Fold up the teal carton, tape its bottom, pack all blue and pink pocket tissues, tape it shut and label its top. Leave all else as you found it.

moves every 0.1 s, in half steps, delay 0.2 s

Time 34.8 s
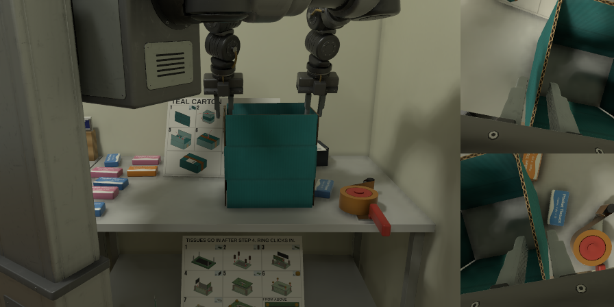C518 R558562552500596529600500500026e569482473 L491562552501596530600499500026e447462556

R500464500500500500500 L502464499
R502484501 L501484502
hold
hold
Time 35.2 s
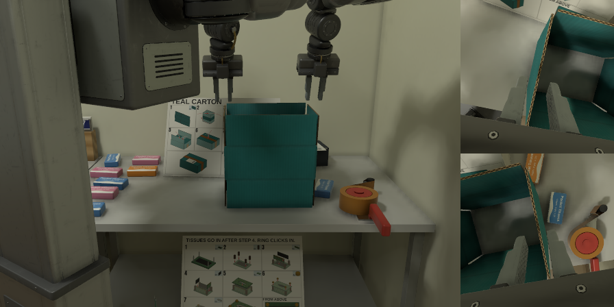C518 R558548551500596529600500500026e569475472 L491549551501595530600499500026e445450553

hold
R498500499
hold
B499500501
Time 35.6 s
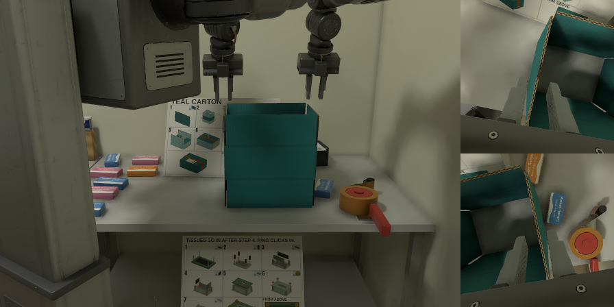C518 R558548552500596529600500500026e569474472 L491549552500596530600500500026e445450553

B491500506
B478500516
B467499523
B468499522
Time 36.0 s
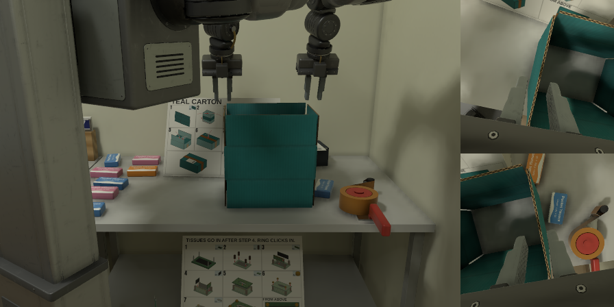C518 R556549552499596529600501501026e568474472 L490549551500596529600500501026e443450552

B481500512
hold
hold
hold
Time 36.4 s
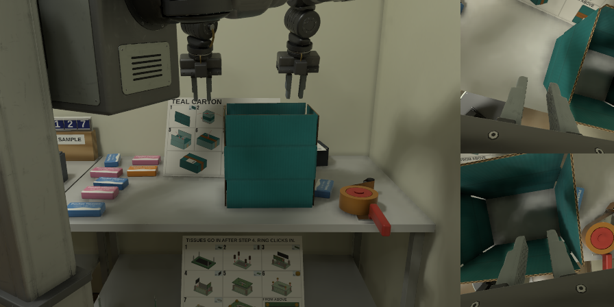C518 R542546546499595530600499506026e560474470 L475547542500595530600499506026e431450543

hold
hold
hold
hold
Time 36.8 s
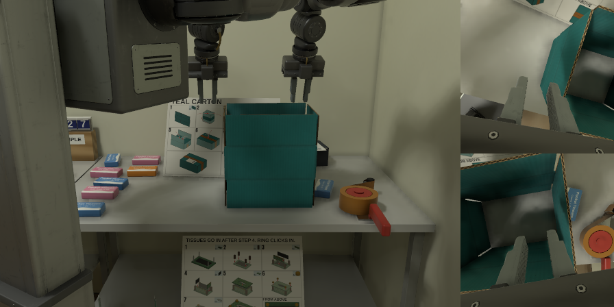C518 R546550550498596529600501506026e560474470 L479549546498596529600500506026e432450543

hold
hold
hold
R523510494481504499540e469478533 L499522504493508467474
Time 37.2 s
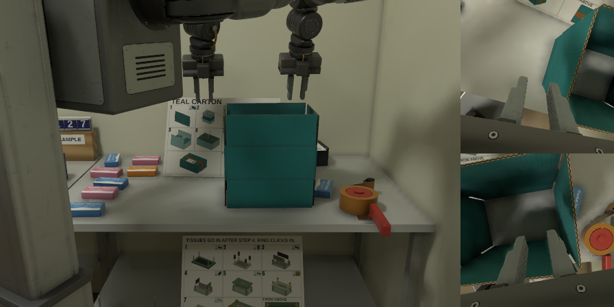C518 R544548548498596529600500506026e560474470 L478548544499595530600499506026e431450543

R540520487462510497540e435470567 L495542505486514431500
R536546495460510498540e420490581 L494554508478518409500
R507576504470508497540 L497554513476518407500
R486612504485504498540 L511554510477518411500
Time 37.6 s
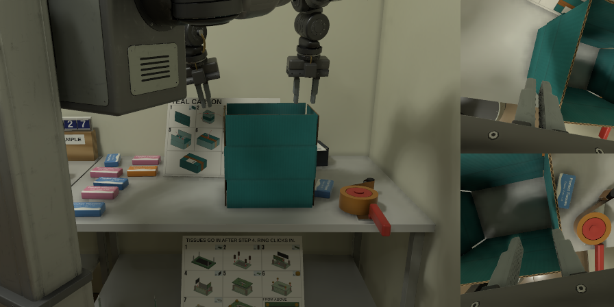C518 R551552546499599515600501502045e555471476 L479554545526594524596473500000e421453553

R479620497496502499540 L526552506481516418500
R485584491500500500528 L542558502486512429500e368694501
R492536492 L548560502489510443500
R485514498500500500500 L542542502492506463500
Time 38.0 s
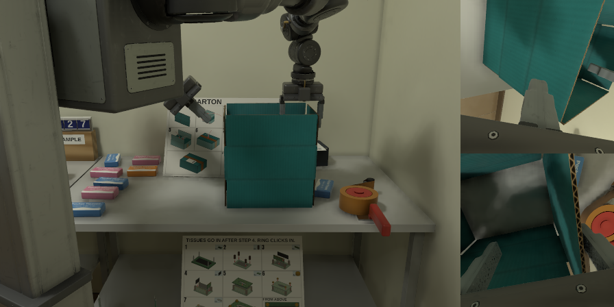C518 R548572548500600505600500500103e546481485 L482565547574567505567426499000e382486570

R475520500496500501500 L532516504
R478516504 L536498503
L546496501
R499500498 L555494498
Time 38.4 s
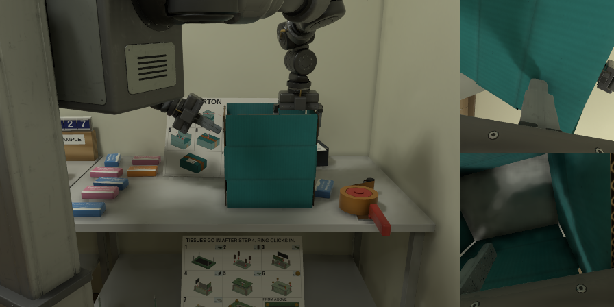C518 R545576547500600504600500500109e544485487 L489571547586550500550414500000e375507567

L561492497
L555506498
L541522500
R493494504 L529532499501500498500e532524488
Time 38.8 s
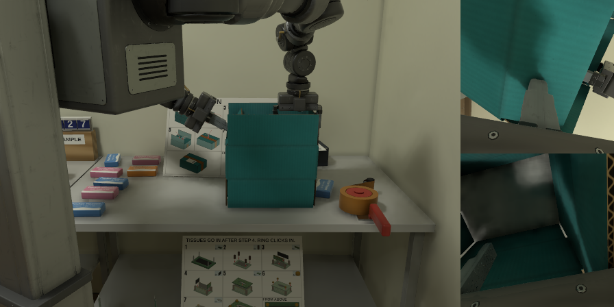C518 R545577547501600503600499499110e543486487 L499571547586551500551414500000e383508566

R499482502 L520532499e526522489
R502436501508500506500 L514528498
R498398501515500509500 L510524497
R475410500513500511500 L505516497
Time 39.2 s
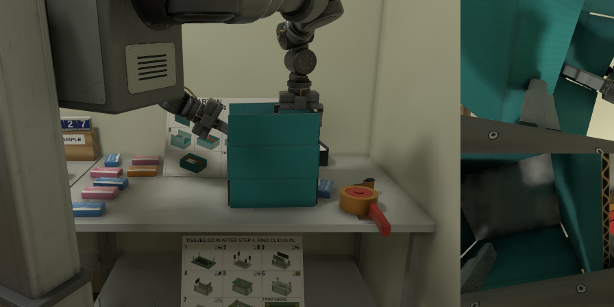C518 R546575547501600503600499500110e543485487 L503576547587550500550413500000e389511565

R451460496505500511500
R434506501501500510500 L498508501
R431524506500498508500
R435544505
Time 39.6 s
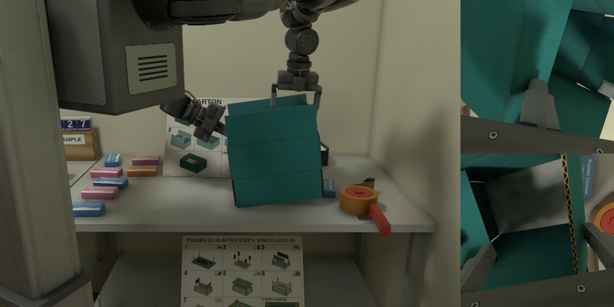C518 R541561546495599511600505499110e550477481 L504578546587550500550413499000e390513564

R443552502
R452564500500500500500
R461566500499500496500
R475566500499500490500
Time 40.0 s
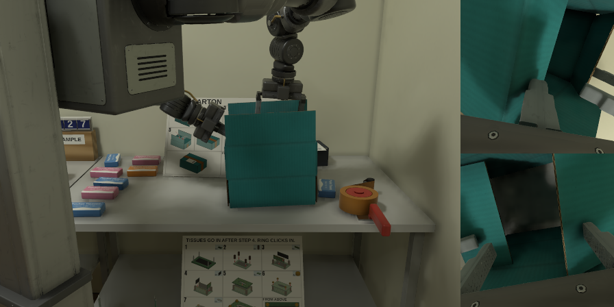C518 R530569547493599511600507500110e549481483 L504578547587550500550413500000e390513564

R484560500499500490500
R494540500500500492500
hold
hold
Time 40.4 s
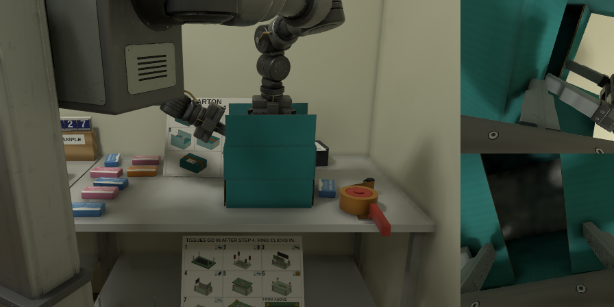C518 R526580547500599511600500500110e544488486 L504578547587550500550413500000e390513564

hold
L482458503516520504500
L466414511534540510500
L469382539547552513500
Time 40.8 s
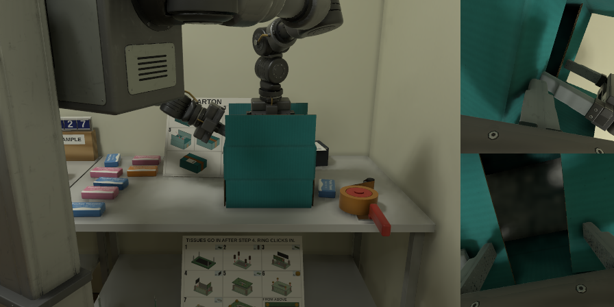C518 R525580547501599511600499500110e543489487 L504578547587550500550413499000e390513564

L486386564551558514500e503346520
L507402589552560516500
L522424602552558516500
L538454606543550514500
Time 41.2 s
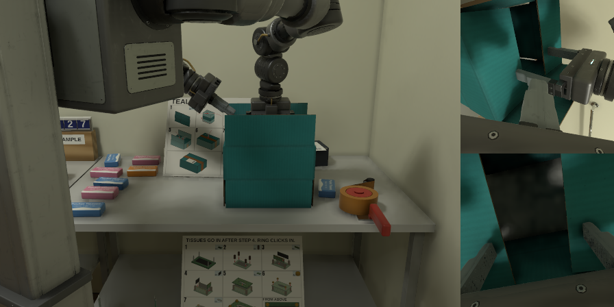C518 R525580547501599510600499500109e543489487 L499557555580559487548424456000e387490569

L545480602532536510500
L533504580516520506500
L514518554
L501528527
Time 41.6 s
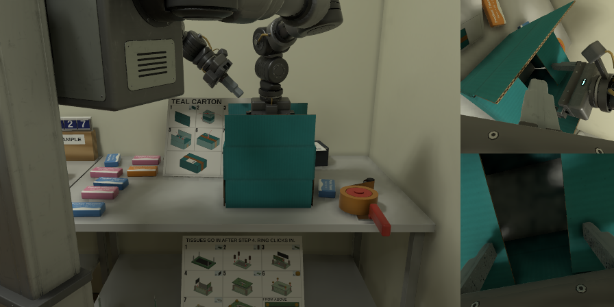C518 R525580547500599511600500500109e543488487 L505549573570568481536442427000e400475566

L498528507
L499528496
L501526487
L501520471
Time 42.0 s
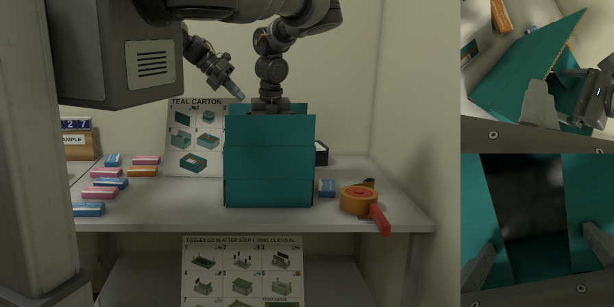C518 R525580547500599510600500500109e543488487 L506554580569570480534445424000e405479565

L501516450
L500524436
L501532434e497502503
L500540436498498501500
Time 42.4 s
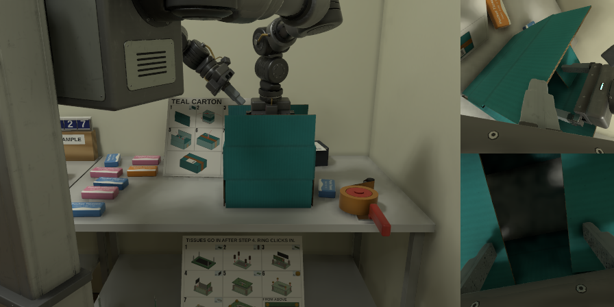C518 R525580547500599510600500500109e543488487 L506557573570569481534445424000e404480565

L499544442492494502500
L501546454481484507500
R502498501 L499550465470472510500
R508466500502502499500 L500552477462464512500
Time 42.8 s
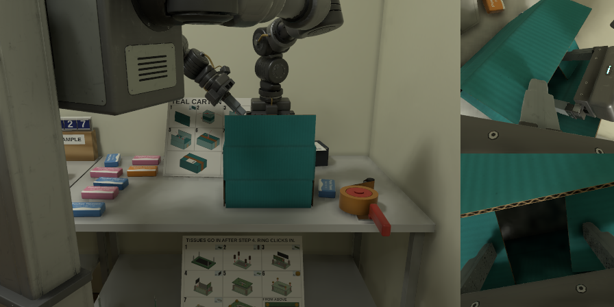C518 R525581547500599510600500500109e544489487 L506564562570569481537443427000e403483566

R514428496504502501500 L498552486457458511500
R516402492508502500500e536430470 L499550496456456514500
R513396486513500501500 L498548501458458513500
R510404481516500500500 L499536502468468510500
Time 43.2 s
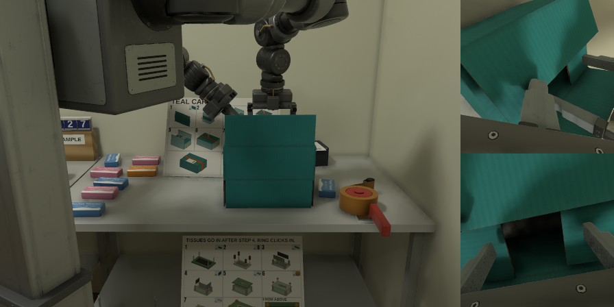C518 R526572546500599512600500499109e546485485 L506572558570569481556431454000e403491565

R509414477523500500500 L499522502479478507500
R505434466527500501500 L498512501489488505500
R505452455531500500500
R504476443533500500500
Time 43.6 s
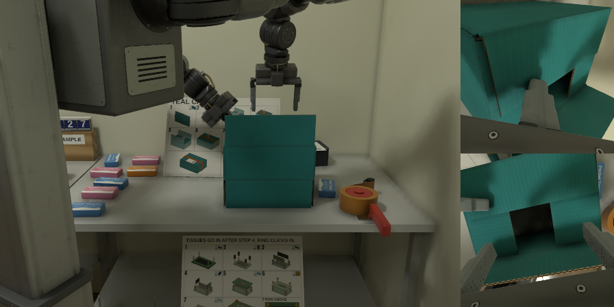C518 R528553542501597525600500499109e555473476 L506577559570569481566428480000e403499564

R502490435533500500500
R501500434532500502500
R499502440529500501500
R499504457521500501500
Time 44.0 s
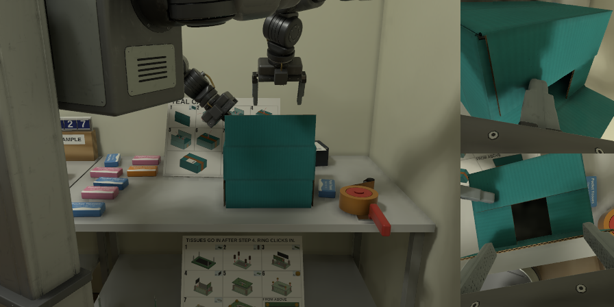C518 R528548531501589546600499499109e568473459 L506577559570569481566427481000e402499564

R499502473513498501500
R499502490
hold
R501502502500500500500
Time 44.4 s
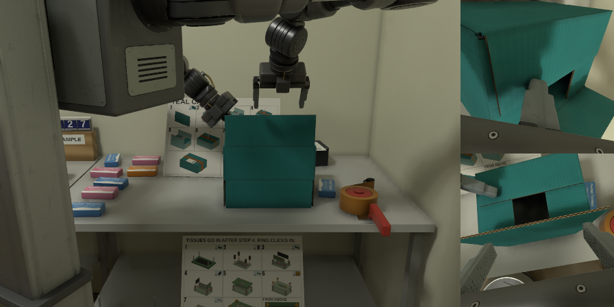C518 R528549522500582557600500499109e575478446 L506577559570569481566427481000e402499564

hold
hold
R501550502500502500500
R500592506
R499584521
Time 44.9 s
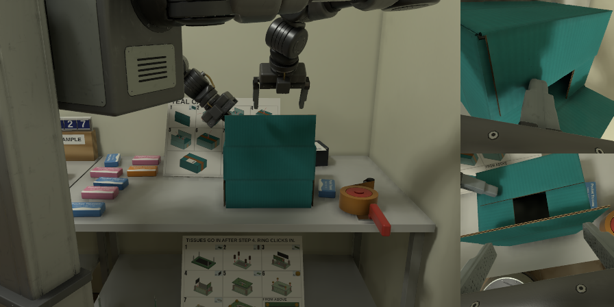C518 R528549522500582557600500500109e575479445 L506577559570569481566427481000e402499564

R501532543e489516528
R500506564e481502540
R501514574e479506547
R501530576
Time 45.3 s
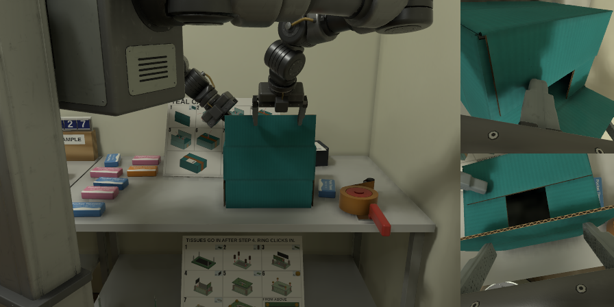C518 R528561528501582557600500499109e574488448 L506577559570569481566428481000e402499564

R502538572
R503546559
R501548545
R502546531
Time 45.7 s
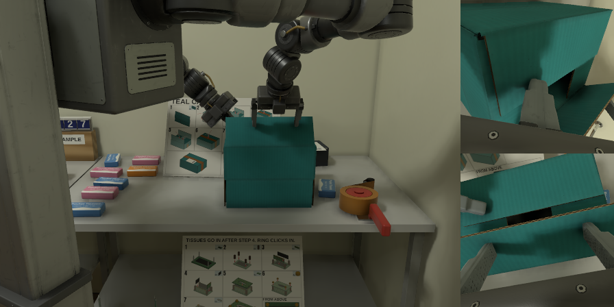C518 R528566541500582557600500499109e569490456 L506577559570569482566428481000e403499564

R501540518
R501536512
R502532508
R501528504
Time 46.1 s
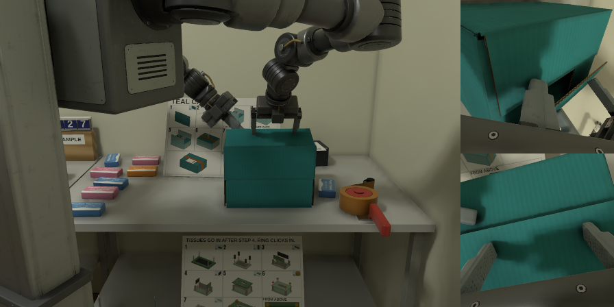C518 R528573546500582557600500499109e566496460 L506577559570569482566427481000e403499564

R501522502
hold
hold
R499506502 L495510497
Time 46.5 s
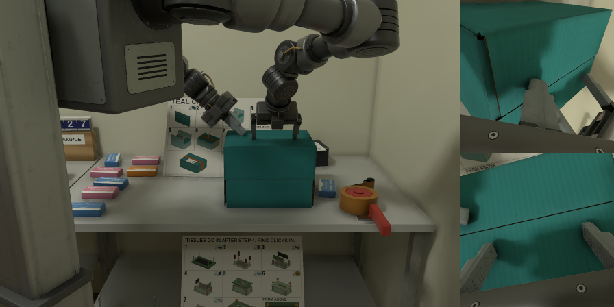C518 R528577547501582558600500499109e566499461 L506577559570569482566427482000e403499564

L493508498
R495506505 L492510500
R495508503 L492512500
R495510503
hold
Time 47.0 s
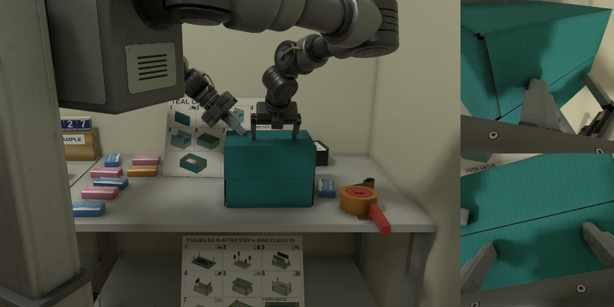C518 R528577547501582558600500499109e565499461 L506577559570569481566427482000e402499564

hold
L494500493
L495488487499498502500
L498486476
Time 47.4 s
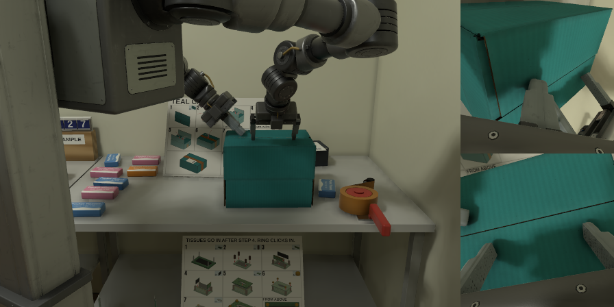C518 R528577547501582558600500499109e565499461 L506577559570569481566427481000e402499564

L500494469
L502512475
R501504496498502501460 L501526487
R519482477498502501460 L501524496
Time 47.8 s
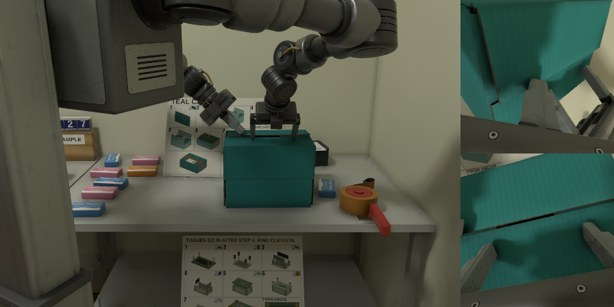C518 R528577547501582558600500499109e565499461 L505575555570569482567428482000e401498565

R542460456496502501460 L500514500
R575454437496502499460
R597472427492502500469e548460415
R613498427492502500500
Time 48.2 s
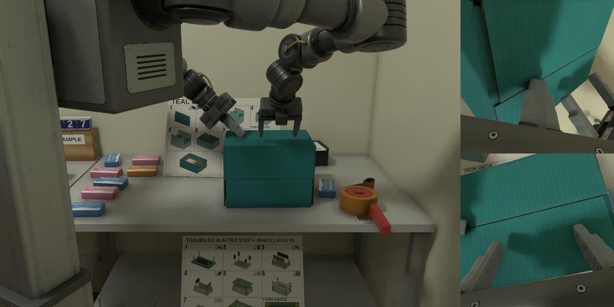C518 R532572542501582557600500498081e568496457 L505577554571568482566427483000e401500565

R622516429490502503500
R625536432490502503500
R624550435492504500500
R619568440492504500500
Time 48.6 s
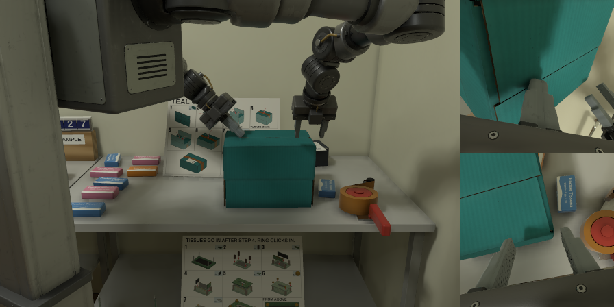C518 R551571529502585553600500497057e576492440 L505577554570569482566427483000e401500565

R614578446492504500500
R607588451490502501500e499524482
R600596455490502501500 Le506496498
R582596464492502500500
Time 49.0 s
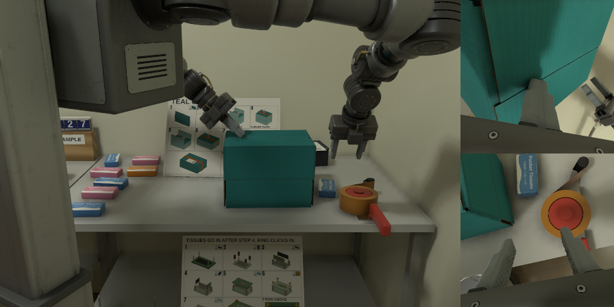C518 R577585516502588547600501494057e579495428 L506577554570569482566427482000e401500565

R563590471492504500500
R541568481
R524544490496502499500
R512520497
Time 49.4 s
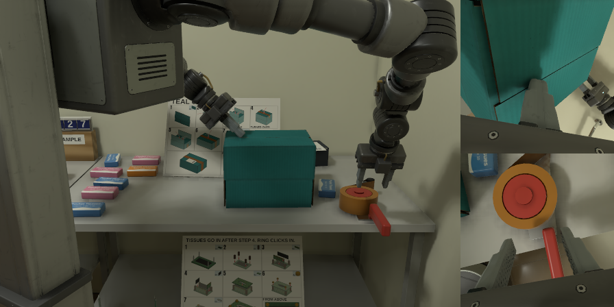C518 R592603509502591542600501493057e577503430 L506577554570569482566427482000e401499565

hold
hold
hold
R501528504
R502552506
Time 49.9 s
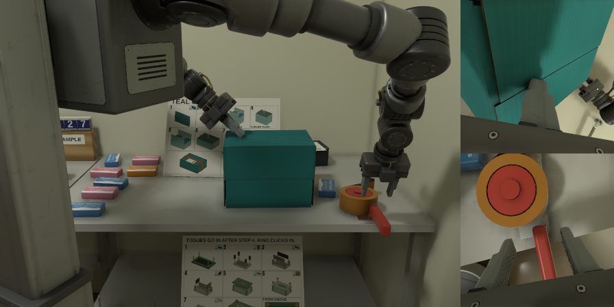C518 R594607508503591541600500493057e576506432 L505577554570569482566427482000e401499565

R500568506
R500564506
R499562504
R501556502500500500460
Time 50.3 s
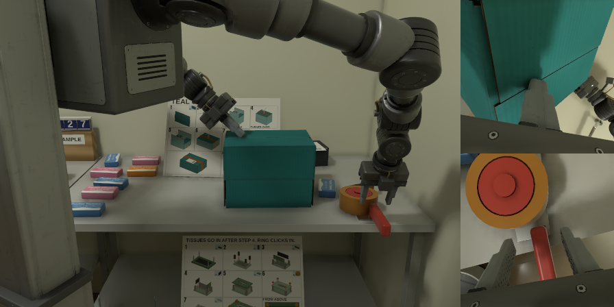C518 R594614508503591540600500492057e574511435 L506577554570569482566427482000e401499565

R502536501499500498460
R501516502499500498460
R501502502500500500460
R501502502500500500462
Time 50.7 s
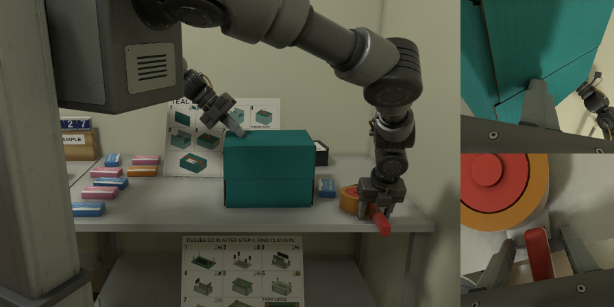C518 R594625509503591540600500493052e569519440 L505577554570569482566427483000e401499565

R501502502
hold
hold
hold
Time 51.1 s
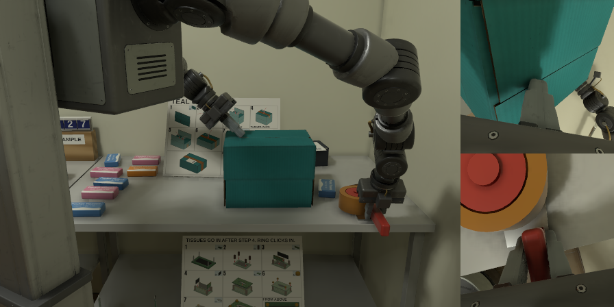C518 R594625509503591540600500493022e569519440 L505577554570569482566427482000e401499565

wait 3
R501496502
R497466505503506503500
R493432512506516509500
R487406522513532517500
R477404529515546525500
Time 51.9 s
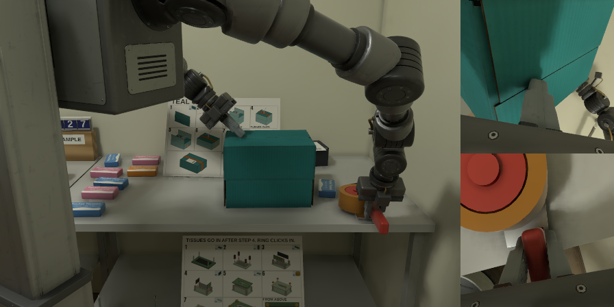C518 R594622509503591540600501490022e570518439 L506577554570569481566427483000e401499565

R466410538520560536500
R461414547526572543500
R461420549527576549500
R464418551526576553500e507496471
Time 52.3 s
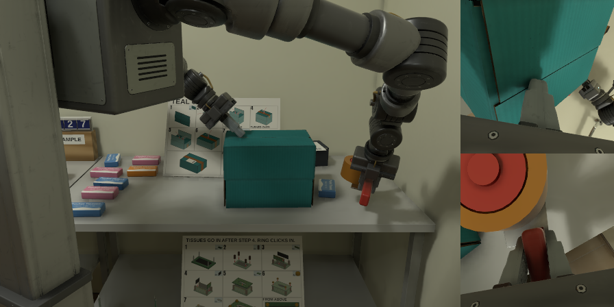C518 R589604515502587549589521458022e575510431 L506577554570569481566427482000e401499565

R467418554527576557500e505496478
R469420556526574559500
R475422556526570561500
R482422556527568563500
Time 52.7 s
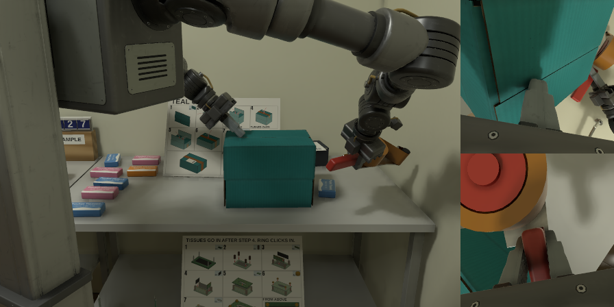C518 R582588525502579562543555428022e577509425 L506577554570569481566427482000e401499565

R484422558526566568500
R487422561526564570500
R489422563525560572500
R492424564525558572500
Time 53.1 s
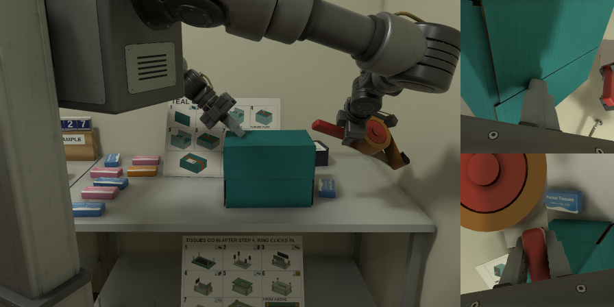C518 R578575534501570572488571431022e576511424 L506577554570569482566427482000e401499565

R494424564525556574500
R494426564524552576500e490518523
R494430564524548576500e487520528
R491436560523544573500e485522531
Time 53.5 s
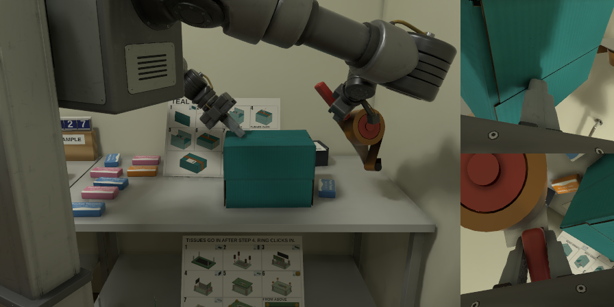C518 R576559548500556583425555463022e574514427 L506577554570569481566427482000e401499565

R483454548518534559500e484524525
R480470536514524544500e486522518
R481486523509516529500
R487492514506510517500
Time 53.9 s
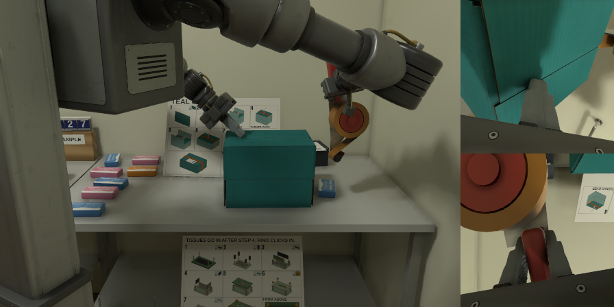C518 R573548558500544590402516492022e572518433 L506577554570569481566427482000e401499565

hold
R499498502
R501500502500500500500
hold
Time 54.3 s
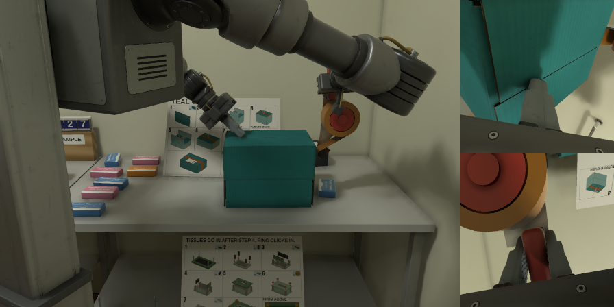C518 R571546561501541591400505499022e570521434 L506577554570569481566427482000e401499565

hold
R481498499
R465498499
R459498500
R469498502
R478496502
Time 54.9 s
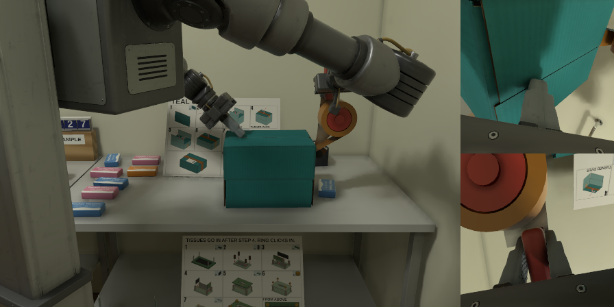C518 R568546560501541591400505499022e570522434 L506577554570569481566427482000e401499565

R484492502
R488476501
R492456502
R490442503502498506500
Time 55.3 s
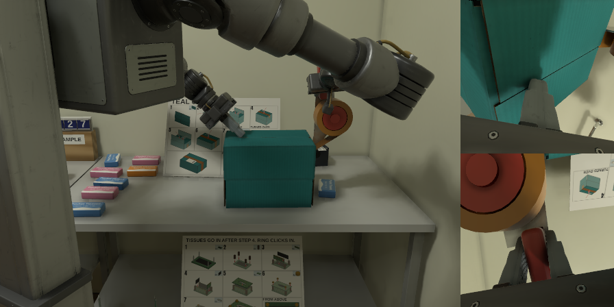C518 R565546560503541591400509499022e569523434 L506577554570569481566427482000e401499565

R488442503501498502500
R478450502501498496500
R468462502501498489500
R443478502501498481500
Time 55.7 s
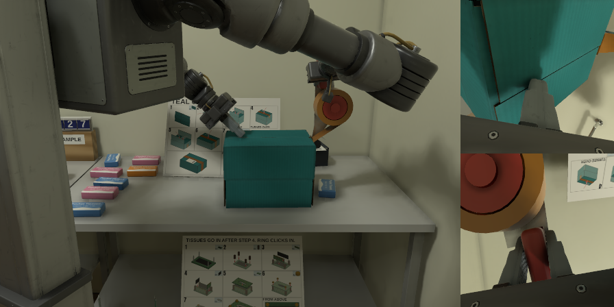C518 R564538560503541591400509499022e571519435 L506577554570569481566427482000e401499565

R422494502501500471500e490508519
R397504502500498469500e483516529
R383512502499498471500e475524540
R382516500498498469500e468532545
